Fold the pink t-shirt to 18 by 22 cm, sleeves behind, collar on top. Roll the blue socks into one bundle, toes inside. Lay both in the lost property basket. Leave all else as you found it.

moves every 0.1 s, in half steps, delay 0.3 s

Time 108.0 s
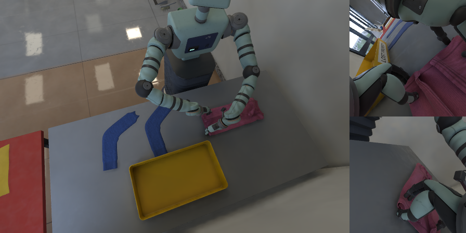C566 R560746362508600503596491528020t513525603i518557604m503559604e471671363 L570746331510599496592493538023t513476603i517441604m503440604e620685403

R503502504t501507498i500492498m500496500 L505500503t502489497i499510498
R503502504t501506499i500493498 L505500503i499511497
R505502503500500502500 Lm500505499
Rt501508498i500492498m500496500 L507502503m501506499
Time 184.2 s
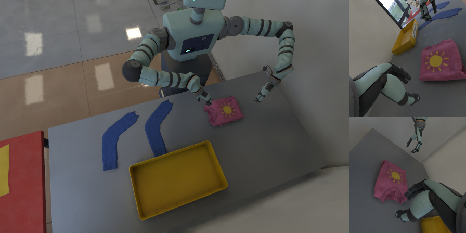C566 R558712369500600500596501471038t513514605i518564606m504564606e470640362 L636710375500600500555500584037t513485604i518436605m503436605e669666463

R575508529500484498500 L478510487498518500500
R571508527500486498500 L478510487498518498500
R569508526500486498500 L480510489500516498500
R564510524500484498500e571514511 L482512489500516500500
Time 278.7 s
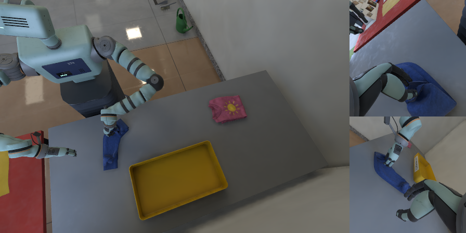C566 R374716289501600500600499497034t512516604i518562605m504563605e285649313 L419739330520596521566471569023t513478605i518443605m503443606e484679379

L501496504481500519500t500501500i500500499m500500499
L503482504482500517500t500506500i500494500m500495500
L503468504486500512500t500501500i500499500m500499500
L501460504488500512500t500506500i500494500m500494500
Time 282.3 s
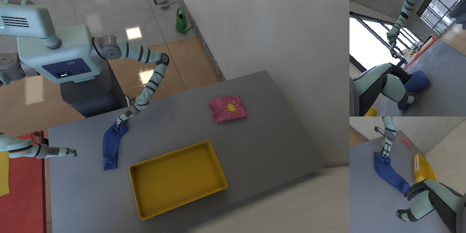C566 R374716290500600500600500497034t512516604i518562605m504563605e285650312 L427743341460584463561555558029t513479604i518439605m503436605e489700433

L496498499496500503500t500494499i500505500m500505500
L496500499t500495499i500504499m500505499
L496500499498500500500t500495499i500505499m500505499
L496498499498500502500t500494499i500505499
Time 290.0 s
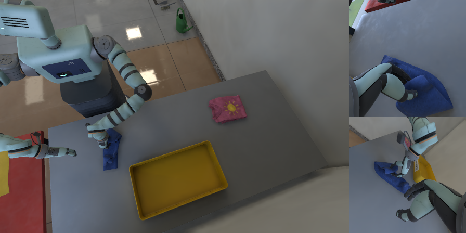C566 R374716290501600500600499497034t512516604i518562605m504563605e285649313 L413738313509589544518455587024t513479605i518442606m503442605e470677362

L500498502475498506500t500501500i500499500m500499500
L498500502474498504500t500507500i500494500m500494500
L501496504474500504500t500501500i500499500m500499500e516526528
L501480506477500506500t500506500i500494500m500494500
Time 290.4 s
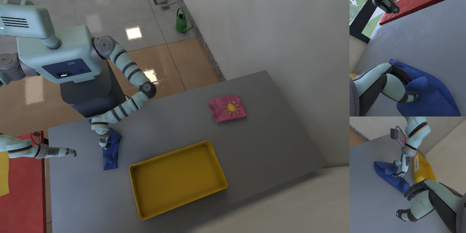C566 R374716289501600500600499497034t512516604i518562605m504563605e285649313 L413738312505596526520473594032t513483605i518438606m503438605e475681368

L501464508477500506500t500501500i500499500m500499500
L501456508476500504500t500506500i500494500m500494500
L502458510479502505500t500501500i500499500m501499500
L502474512479508507500t500505500i500495500m501495500
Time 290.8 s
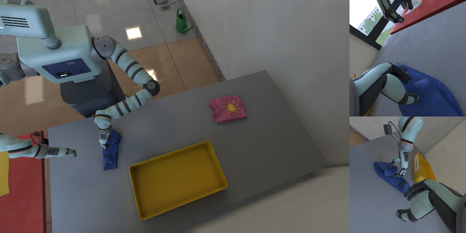C566 R374716290501600500600499497034t512516604i518562605m504563605e285649313 L413735312501600508520492598040t513487605i518434606m503434605e479683374

L502490514479512507500t500502500i500499500m500499500
L505498517479514507500t500505500i500495500m500495500
L508500523477516510500t500503500i500498500m500498500
L507500529477516510500t500504500i500496500m500496500
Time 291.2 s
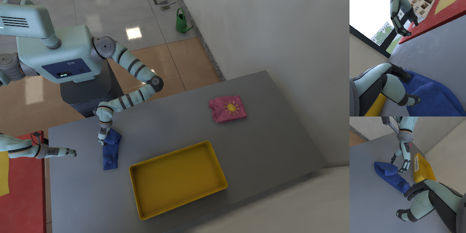C566 R374716290501600500600499497034t512516604i518562605m504563605e285649313 L413729314497600491525510596047t512490605i518430606m504431605e484684381

L507498535477516508500
L510498539477516508500t500504500i500496500m500496500
L510500541479516509500
L511500543479516509500t500504500i500497500m500497500
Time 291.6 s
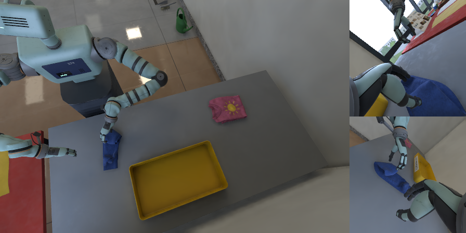C566 R374716290501600500600499497034t512516604i518562605m504563605e285649313 L415729319488596475535528589054t512494605i518427606m504427605e489688394

L511500543479516507500m500498500
L505500530486510504500
hold
hold
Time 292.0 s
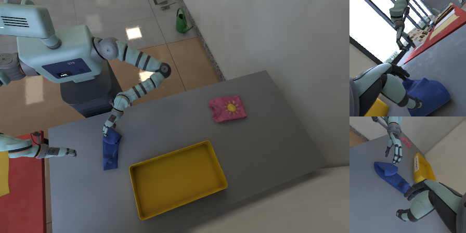C566 R374716290501600500600499497034t512516604i518562605m504563605e285649313 L417729328479590462543544579061t512498605i518424606m503424605e493689409

hold
hold
L503496504
L505496505 B500498500
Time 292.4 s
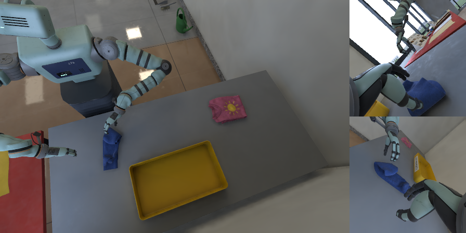C566 R374716289500600500600500497034t512516604i518562605m504563605e285649312 L417730329478589460544546577063t512499605i518423606m503423605e493690411

L507498505 B501496500
L507498507 B501494500
L509498507 B501492500
L513496508500500500500 B502491500
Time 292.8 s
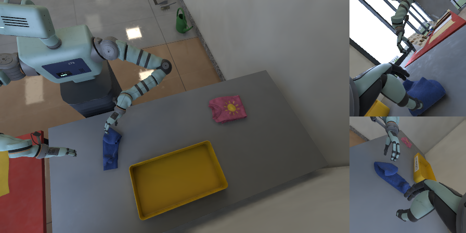C566 R374715289500600500600500497034t512516604i518562605m504563605e285649312 L418730329478589460544546577063t512499605i518423606m503423605e493689412

L514496512 B502490500
L518498513 B502488500
L520498513 B502487500
L523498515 B503487500
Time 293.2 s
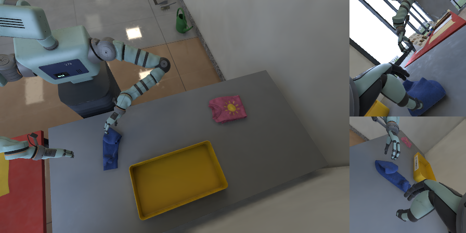C566 R370716287500600500600500497034t512516604i518562605m504563605e281649310 L417730329477589460544546577063t512499605i518423606m503423605e490686413

L524496514 B503486500
L524496514 B503485500
L525498516 B502484499
L525498518 B502484499
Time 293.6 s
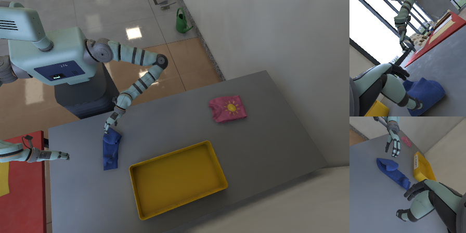C566 R365716284500600500600500497034t512516604i518562605m504563605e276649307 L417730329477589460544546577063t512499605i518423606m503423605e487682416

L525496518 B503484500
L527496516 B503484500
L528500514 B503484500
L526498514 B503485500
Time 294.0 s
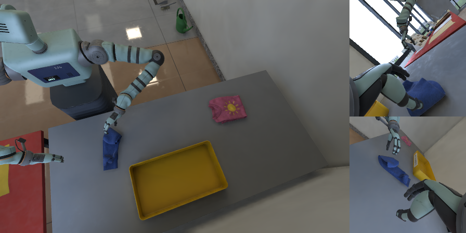C566 R358715281501600500600499497034t512516604i518562605m504563605e270649304 L417729329477589460544546577063t512499605i518423606m503423605e481677418

L525498516 B503486500
L523498517 B502486500
L521498515 B502487500
L518496513 B502488500
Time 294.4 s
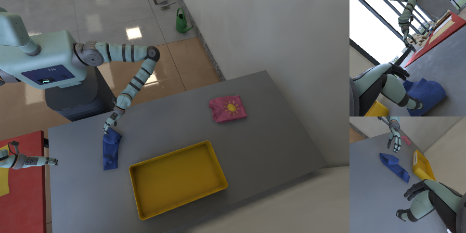C566 R353716278501600500600499497034t512516604i518562605m504563605e265649302 L417730329477589460544546577063t512499605i518423606m503423605e476674419

L518498511 B502489500
L516498510 B502490500
L514498510 B502492500
L511498508 B501494500
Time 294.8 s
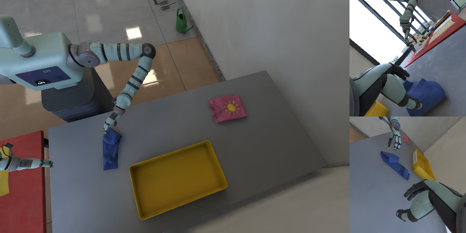C566 R348716276501600500600499497034t512516604i518562605m504563605e260649299 L416730329477589460544546577063t512499605i518423606m503423605e471670421

L509498507 B501495500
L505496507
B500499500
hold
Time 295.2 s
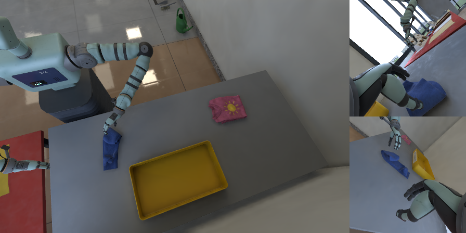C566 R345716274501600500600500497034t512516604i518562605m504563605e256649297 L416730329477589460544546577063t512499605i518423606m503423605e467669422

hold
hold
hold
L500510502498504500500t500499500
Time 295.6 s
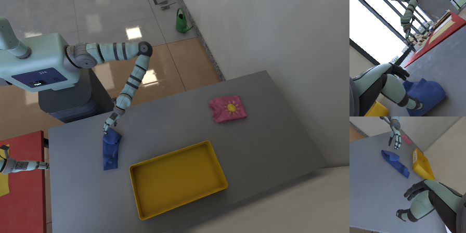C566 R345716274500600500600500497034t512516604i518562605m504563605e256649297 L416730329477589460544546577063t512499605i518423606m503423605e466668422

L500524500494506503500t501500500i500499500m500499500
L502528500492506503500
L502526500494508503500t500501500
L500522500494508503500m500499500
L500518498494506503500t500499500i500501500m500501500
